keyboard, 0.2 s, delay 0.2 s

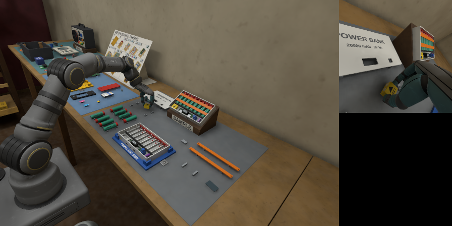R -83 482 868, -2 100 0, 95 2 -30, 12, tips 13 22 105, 13 55 105, 5 37 57. Base. Camera 508, 3 52 86, 100 -6 0

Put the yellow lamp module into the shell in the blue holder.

> a5 r6 s24 q14 j5 x12 middle 0 0 -1
